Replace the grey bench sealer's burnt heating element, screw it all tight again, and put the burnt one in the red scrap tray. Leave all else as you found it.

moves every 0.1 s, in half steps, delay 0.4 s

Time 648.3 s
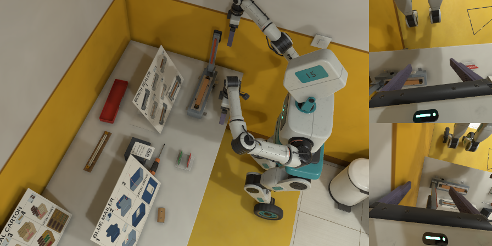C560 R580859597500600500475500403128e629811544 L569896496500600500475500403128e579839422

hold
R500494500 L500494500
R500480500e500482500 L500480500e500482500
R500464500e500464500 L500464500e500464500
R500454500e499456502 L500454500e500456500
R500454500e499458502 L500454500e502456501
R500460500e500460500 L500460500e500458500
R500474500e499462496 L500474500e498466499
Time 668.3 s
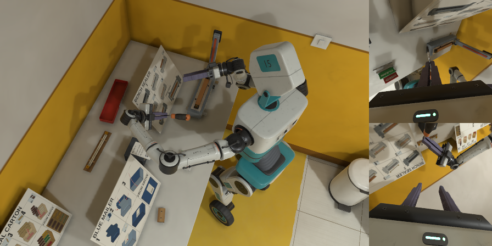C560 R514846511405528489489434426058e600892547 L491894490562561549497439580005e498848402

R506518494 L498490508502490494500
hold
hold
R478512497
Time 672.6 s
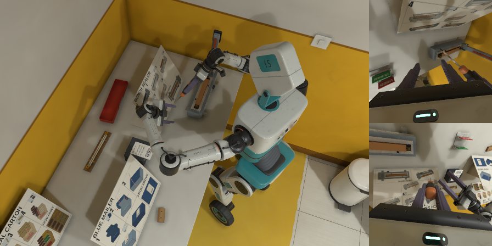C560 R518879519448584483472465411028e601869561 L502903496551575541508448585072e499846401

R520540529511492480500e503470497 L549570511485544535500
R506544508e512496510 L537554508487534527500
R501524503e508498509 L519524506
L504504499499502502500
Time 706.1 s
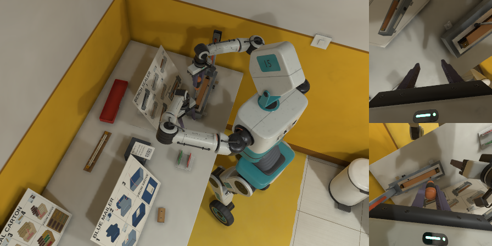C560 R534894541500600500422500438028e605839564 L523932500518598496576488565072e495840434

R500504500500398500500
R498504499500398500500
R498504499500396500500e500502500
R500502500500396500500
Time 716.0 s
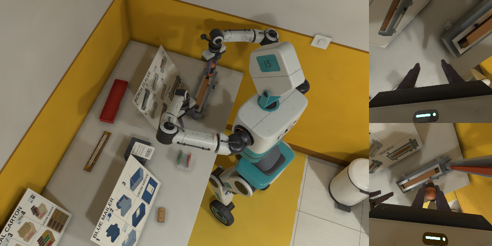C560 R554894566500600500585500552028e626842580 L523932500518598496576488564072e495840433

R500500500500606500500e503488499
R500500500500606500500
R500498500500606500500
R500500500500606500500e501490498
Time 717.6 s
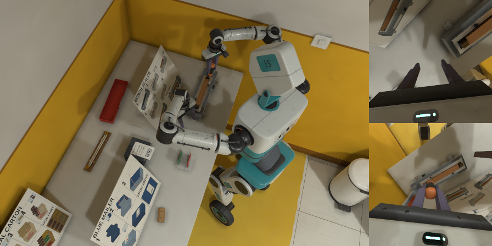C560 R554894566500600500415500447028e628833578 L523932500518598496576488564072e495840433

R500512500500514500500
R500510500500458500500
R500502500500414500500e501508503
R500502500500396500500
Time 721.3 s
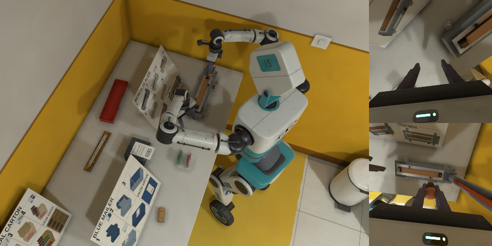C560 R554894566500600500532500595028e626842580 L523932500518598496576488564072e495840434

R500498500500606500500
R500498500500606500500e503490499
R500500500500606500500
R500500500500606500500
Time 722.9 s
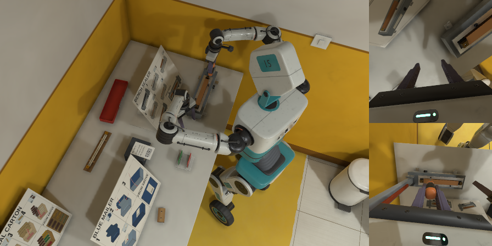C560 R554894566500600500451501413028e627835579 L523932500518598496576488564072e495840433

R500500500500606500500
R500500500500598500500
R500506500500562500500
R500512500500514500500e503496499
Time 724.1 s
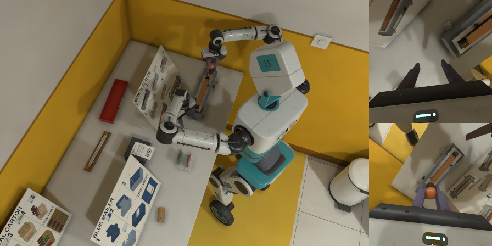C560 R554895566500600500402500480028e628832578 L523932500518598496576488564072e495840434

R500502500500394500500e499510502
R499502502500394500500
R499502502500394500500
R500502500500394500500e499508502
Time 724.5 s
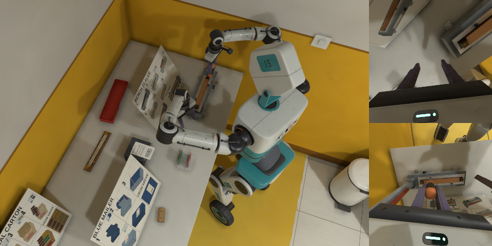C560 R554895566500600500457500410028e628835579 L523932500518598496576488565072e495840434

R500502500500394500500
R500502500500394500500
R500502500500394500500e499508502
R500502500500394500500
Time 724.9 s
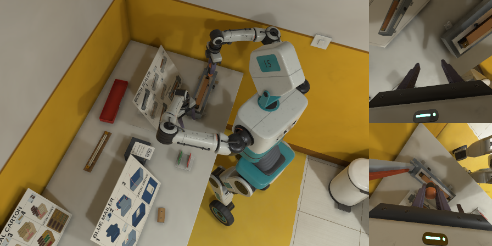C560 R554895566500600500535500406028e627838579 L523932500518598496576488565072e495840433

R500502500500394500500
R500502500500394500500e497508501
R500502500500392500500
R500502500500392500500
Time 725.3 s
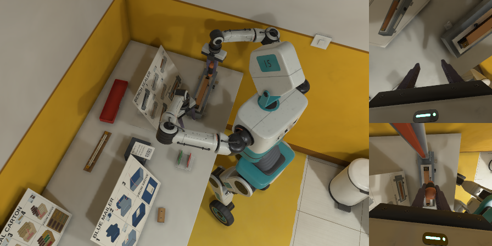C560 R554895566500600500592500460028e627839580 L523932500518598496576488565072e495840433

R500502500500394500500e502502501
R500502500500394500500
R500502500500394500500
R500502500500402500500
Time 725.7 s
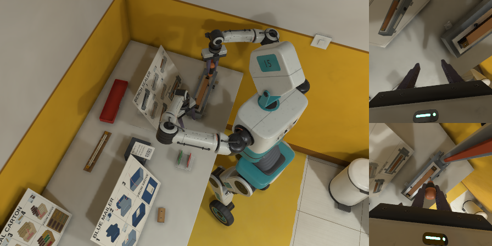C560 R554895566500600500592500540028e627841580 L523932500518598496576488565072e495840434

R499502502500438500500
hold
hold
R500504500500500500500
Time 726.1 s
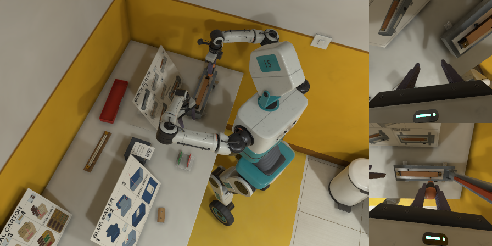C560 R554895566500600500536500593028e626842580 L523932500518598496576488564072e495840433

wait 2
R500496500
R500490500500508500500
R500490500500546500500e501486498
R500494500500586500500e501486498
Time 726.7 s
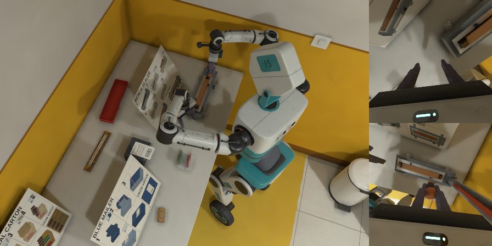C560 R554895566500600500518500598028e626843580 L523932500518598496576488564072e495840433

R500498500500604500500
R500500500500606500500
R500500500500606500500e501490498
R500500500500606500500
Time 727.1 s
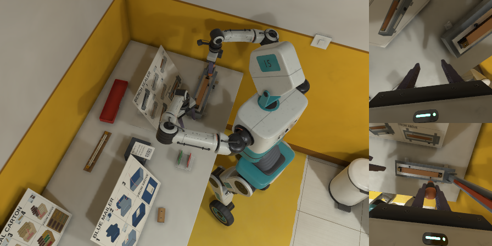C560 R554893566500600500540500591028e626842580 L523932500518598496576488565072e495840433

R500498500500606500500
R500498500500606500500e501488498
R500500500500606500500
R500500500500606500500
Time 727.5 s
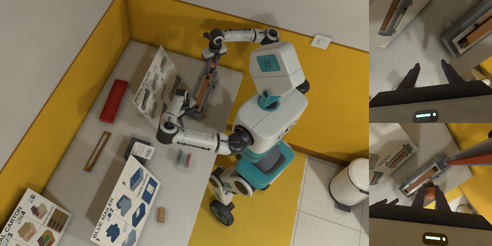C560 R554894566500600500594500534028e627841580 L523933500518598496576488565072e495840433

R500500500500606500500e499490497
R500498500500606500500
R500498500500606500500e503484497
R500500500500606500500
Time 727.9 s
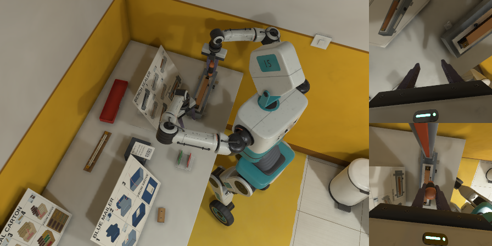C560 R554893566500600500590500456028e627839580 L523932500518598496576488564072e495840433

R500500500500606500500
R500500500500606500500
R500500500500606500500e503486497
R501500498499606502500
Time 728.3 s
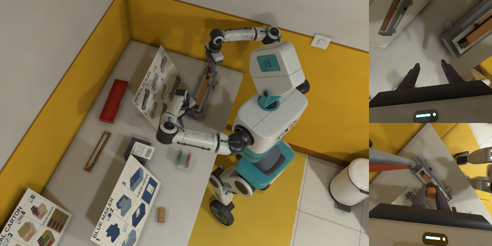C560 R554893566500600500539500408028e627836579 L523932500518598496576488565072e495840434

R499498497499606502500
R500498500498608499500e499488496
R500500500498608499500
R500500500500606500500e504484495
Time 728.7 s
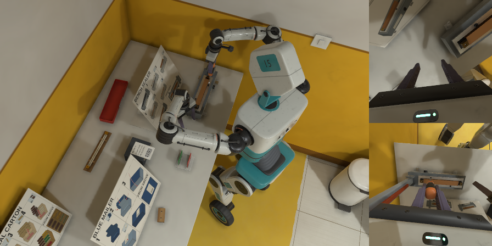C560 R554894566500600501452501412028e628834579 L523932500518598496576488565072e495840434

R500498500500606500500
R500500500500598500500
R500506500500560500500
R500512500500514500500
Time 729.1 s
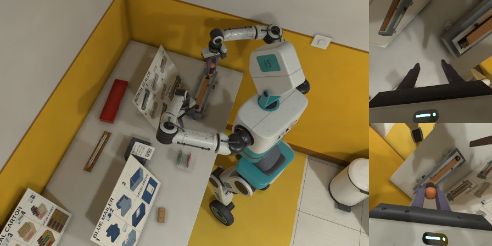C560 R554894566500600500403500475028e628832578 L523932500518598496576488565072e495840434

R500510500500458500500e501504503
R500502500500416500500e501510504
R500502500500396500500
R499502502500392500500e501514504
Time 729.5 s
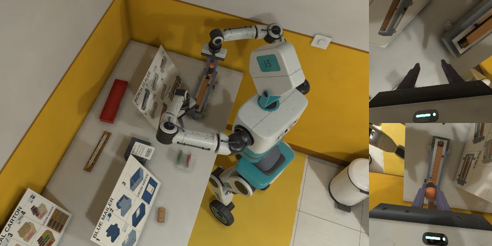C560 R554894566500600500405500531028e628830577 L523932500518598496576488564072e495840433

R500502500500392500500
R500502500500394500500
R500502500500394500500e499512504
R499502502500394500500
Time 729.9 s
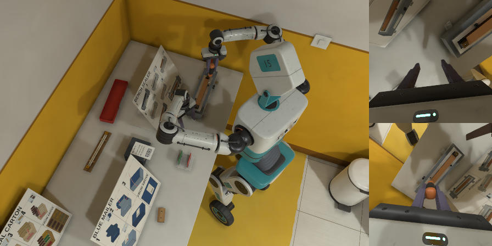C560 R554895566500600500405500470028e628832578 L523932500518598496576488565072e495840433

R500502500500394500500e503508503
R500502500500394500500
R500502500500392500500
R500502500500392500500e499508502
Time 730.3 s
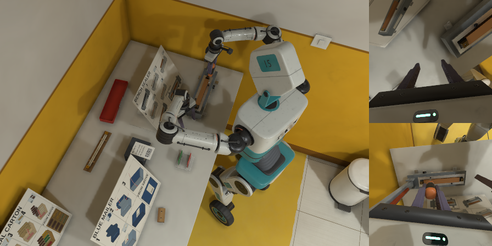C560 R554895566500600500456500410028e628834579 L523932500518598496576488564072e495840433

R500502500500394500500
R500502500500394500500
R500502500500394500500
R500502500500394500500e499508502
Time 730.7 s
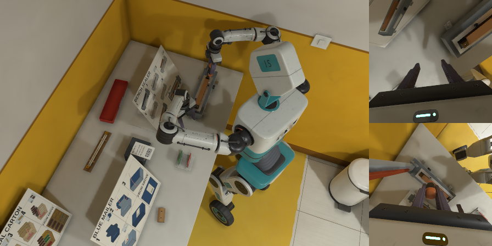C560 R554895566500600500526500403028e627837579 L523932500518598496576488565072e495840433

R500502500500394500500
R500502500500394500500
R500502500498394499500e497508501
R499502502498394499500
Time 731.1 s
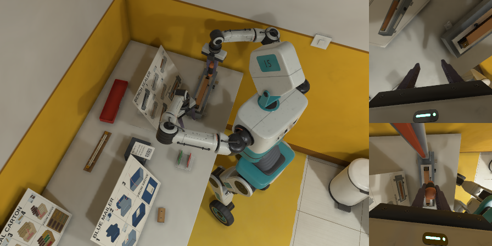C560 R554895566500600500592500461028e627839580 L523932500518598496576488564072e495840433

R500502500500394500500
R500502500500394500500e500504500
R500502500500394500500
R500502500500400500500
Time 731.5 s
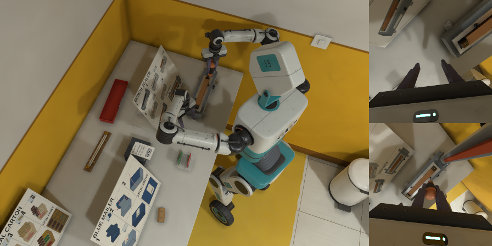C560 R554895566500600500592500539028e627841580 L523932500518598496576488565072e495840434

R500502500500438500500
R500502500500478500500
hold
hold
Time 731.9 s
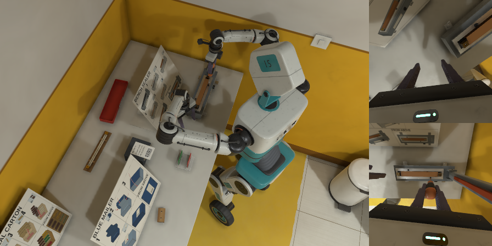C560 R554895566500600500536500593028e627842580 L523932500518598496576488564072e495840434

R500496500
R500490500500508500500
R500490500500546500500e499486497
R500494500500586500500e501486498
R500498500500604500500
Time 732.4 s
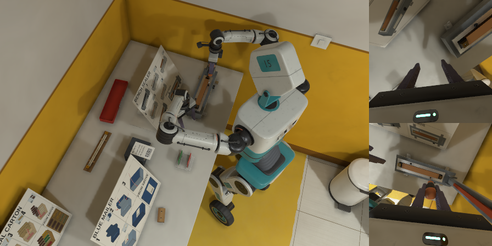C560 R554895566500600500518500598028e626843580 L523932500518598496576488564072e495840433

R500500500500606500500
R500500500500606500500e501490498
R500500500500606500500
R500498500500606500500
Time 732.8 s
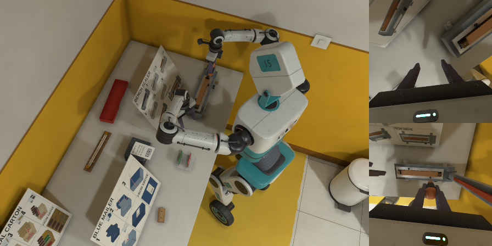C560 R554893566500600500549500587028e626841580 L523932500518598496576488565072e495840434

R500498500500606500500e501490498
R500500500500606500500
R500500500500606500500
R500500500500606500500e501490498
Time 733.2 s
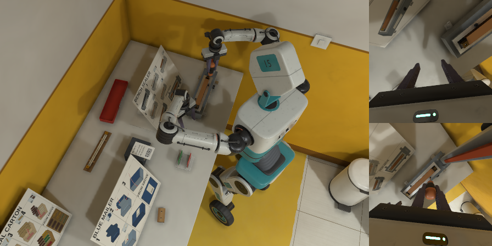C560 R554893566500600500597500524028e627840580 L523932500518598496576488565072e495840434

R500498500500606500500
R500498500500606500500e501486496
R500500500500606500500
R500500500500606500500
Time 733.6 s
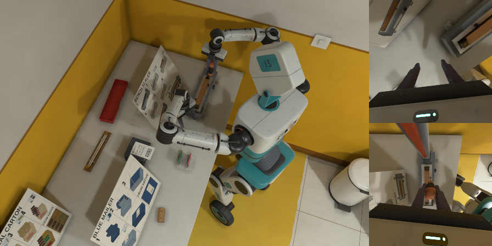C560 R554893566500600500585500447028e627838580 L523932500518598496576488564072e495840434

R500500500500606500500e503486497
R500500500500606500500
R498498499500606500500
R500500500499606502500e505484497
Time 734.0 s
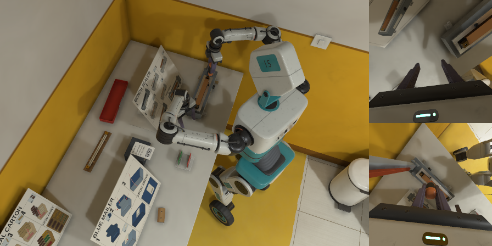C560 R554893566500600500520500402028e627836579 L523933500518598496576488565072e495840433

R500500500499606502500
R500498500500606500500 L500500500
R500498500498606499500
R500500500500606500500e504484495
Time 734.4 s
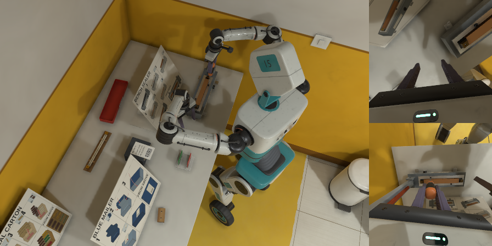C560 R554893566500600501443501418028e627833578 L523932500518598496576488565072e495840433

R502502501500600500500
R501506498500562500500
R500512500500514500500
R500508500500458500500
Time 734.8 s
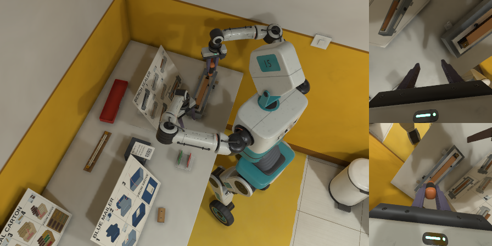C560 R554893566500600500401500484028e628831578 L523932500518598496576488565072e495840434

R500504500500416500500e501510504
R500502500500396500500
R499502502500392500500
R499502502500392500500e501514504
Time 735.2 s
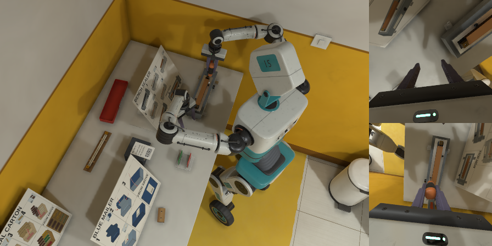C560 R554895566500600500405500530028e628829577 L523932500518598496576488565072e495840434

R499502502500394500500
R500502500500394500500
R500502500500394500500e499512504
R500502500500392500500
